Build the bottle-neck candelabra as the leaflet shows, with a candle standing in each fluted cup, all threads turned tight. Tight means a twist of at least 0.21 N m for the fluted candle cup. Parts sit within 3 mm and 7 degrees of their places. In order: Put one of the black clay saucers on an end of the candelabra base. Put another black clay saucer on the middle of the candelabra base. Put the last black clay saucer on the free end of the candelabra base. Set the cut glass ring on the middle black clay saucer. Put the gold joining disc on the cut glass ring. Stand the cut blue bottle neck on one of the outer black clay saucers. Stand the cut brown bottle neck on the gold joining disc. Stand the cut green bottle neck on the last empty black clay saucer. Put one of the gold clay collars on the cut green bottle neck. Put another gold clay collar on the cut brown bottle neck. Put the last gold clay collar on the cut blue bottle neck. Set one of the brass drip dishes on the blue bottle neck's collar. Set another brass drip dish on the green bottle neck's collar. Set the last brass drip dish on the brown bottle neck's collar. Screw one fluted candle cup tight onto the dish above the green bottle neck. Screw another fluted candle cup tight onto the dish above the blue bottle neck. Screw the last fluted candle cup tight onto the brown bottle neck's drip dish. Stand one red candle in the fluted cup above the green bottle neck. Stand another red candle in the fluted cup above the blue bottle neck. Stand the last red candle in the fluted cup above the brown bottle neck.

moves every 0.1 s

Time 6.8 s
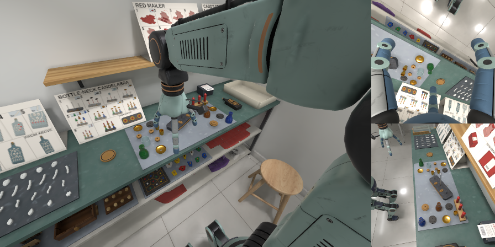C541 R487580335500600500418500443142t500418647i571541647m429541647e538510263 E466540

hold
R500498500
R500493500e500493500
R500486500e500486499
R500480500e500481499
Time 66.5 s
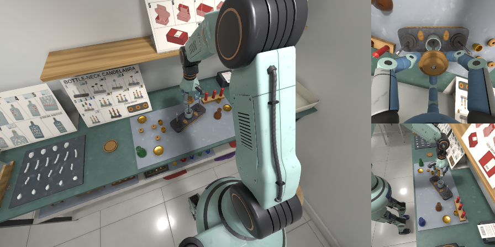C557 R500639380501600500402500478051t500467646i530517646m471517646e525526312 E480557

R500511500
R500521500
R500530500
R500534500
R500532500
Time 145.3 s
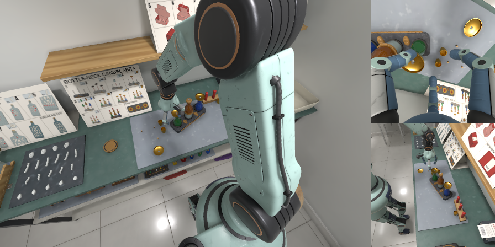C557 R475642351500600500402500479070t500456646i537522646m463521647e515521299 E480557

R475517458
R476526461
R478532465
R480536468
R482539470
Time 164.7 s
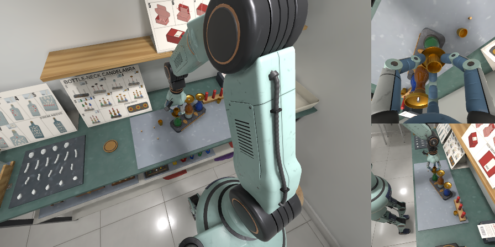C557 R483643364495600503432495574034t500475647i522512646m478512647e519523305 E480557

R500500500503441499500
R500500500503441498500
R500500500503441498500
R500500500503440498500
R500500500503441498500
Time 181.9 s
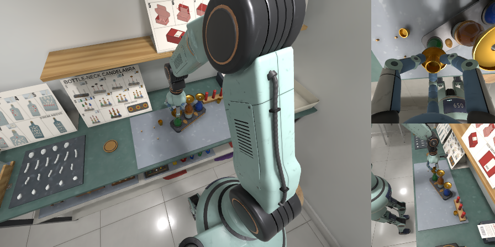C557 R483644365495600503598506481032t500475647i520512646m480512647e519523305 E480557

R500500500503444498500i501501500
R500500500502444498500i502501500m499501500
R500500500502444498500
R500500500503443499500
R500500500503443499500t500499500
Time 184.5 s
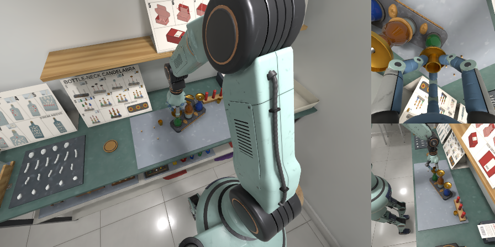C557 R483644365495600503423498436023t500481646i518510646m483510646e519523305 E480557

R500500500497547501500t500523487i472484481m528483480
R500500499497557502500m528483480
R500499499497558502500
R500499499497558502500
R500499500497558502500
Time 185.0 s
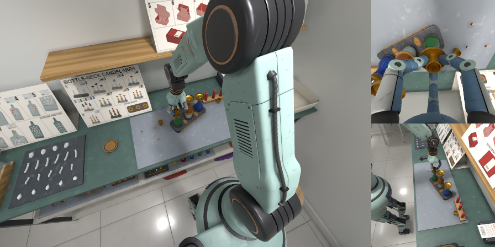C557 R483645364495600503405495530022t500482646i517510646m484510646e519523305 E480557

R500499500497559502500
R500499500497559502500
R499499500497559502500i471485480
R499499500497559502500
R499499500497559502500
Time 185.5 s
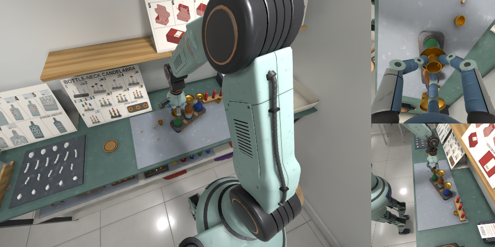C557 R483645364496600503485497599022t500481646i518510646m485510646e519523306 E480557

R499499500497556502500
R500499500498543502500
R500499500499531502500
R499499500499524501500i470486480m526482481
R499499500499523501500
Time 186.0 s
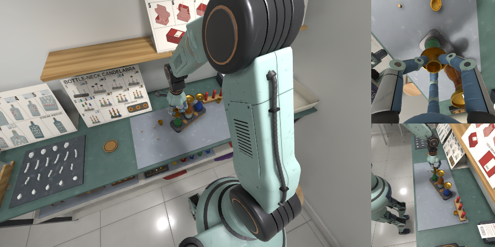C557 R483645364496600502557500582022t500482646i518509646m485511645e519523306 E480557

R500499500499523501500
R500499500499523501500
R500499500499523501500i469487480m525481482
R500499500499523501500
R500499500499523501500
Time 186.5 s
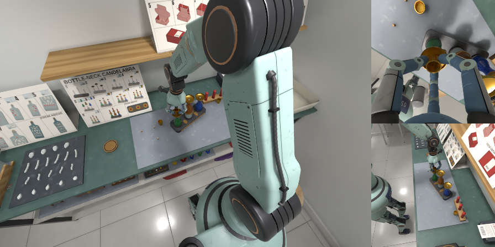C557 R483645364496600502586503551022t500481646i519509646m486511645e519523306 E480557

R500499500500522501500
R500499501500517501500i468488479m524479482
R500499501500511501500
R500499501500509501500i467490479m522478482
R500499501500508501500
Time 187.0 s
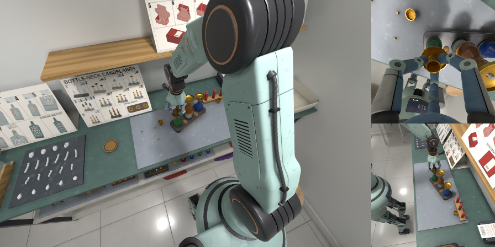C557 R483645364495600503597504525022t500481646i519508646m486512645e519523306 E480557

R500499501499508500500
R500500500500500500500t501522488i466491479m522477482
hold
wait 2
Rt501522487i466491478m521477482
Rt501521488i467490479m522478483
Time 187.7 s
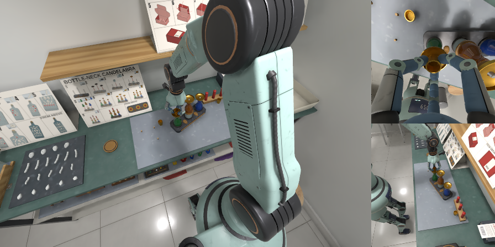C557 R483645364495600503597504523022t500481646i518508646m486511645e519523306 E480557

Rt500511495i484494492m511490493
Rt500499500i500500501m501500500
Rt500498500i502501500m498501500
Rt500496500i503503500m496502500
hold
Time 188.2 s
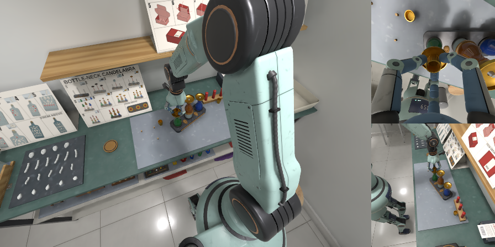C557 R483645364495600503597504522029t500478646i522510646m483513645e519523305 E480557

hold
Rt500498500m497500501
Ri500502500m497500501
R500496500500497500500t500496500i502503500m495500501
R500490500500493500500
R498484501500480500500
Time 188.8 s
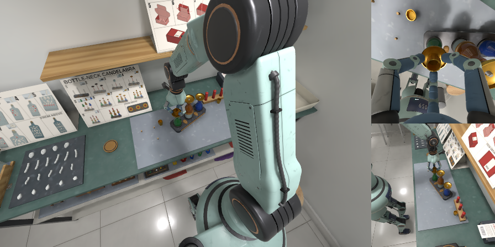C557 R483643364495600503596504527037t500473646i524513646m478514646e520522305 E480557

R494480502500463500500m498500500
R490481502500452499500
R485484503500449499500
R481490504500448499500
R479496504500448500500
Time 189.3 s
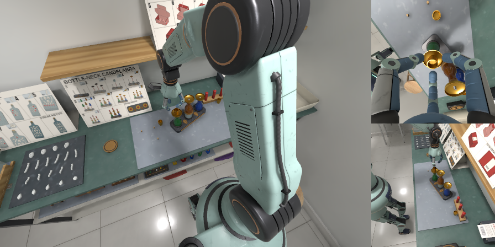C557 R476634365496600499543503590040t500472646i524514646m476514646e518522304 E480557

R479502503500448500500
R479507502501448500500
R480511502501448500500
R482514501501449500500
R485516501501449500500
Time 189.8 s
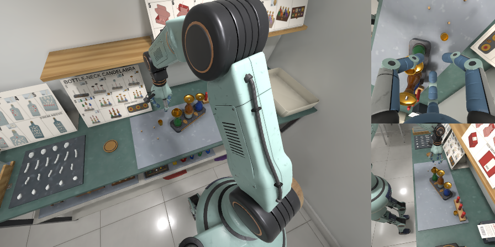C557 R466638366499600497449502586040t500472646i524514646m476514646e511528308 E480557

R486517502501448500500
R487518502501449501500
R488520502501448501500
R490520502501448501500
R492520502501448501500
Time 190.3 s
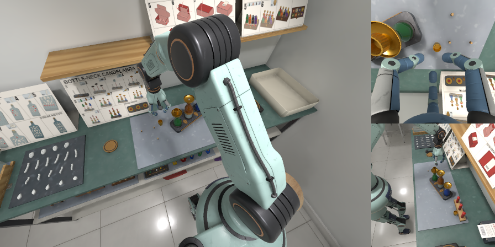C557 R459648367501600498400501504040t500472646i524514646m476514646e504535312 E480557

R494521501501448501500
R494521501501448501500
R495522501501449501500
R496522501501448501500
R498523501501449501500
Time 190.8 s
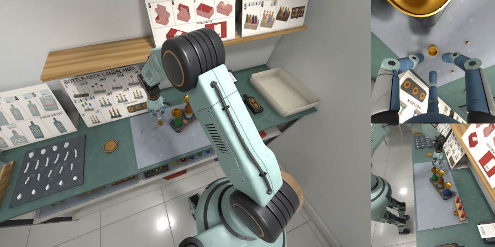C557 R456660368500600500441500419040t500472646i524514646m476514646e500542316 E480557

R498524501501450501500
R499523500500460500500
R499519500500477500500
R499512500500489501500
hold
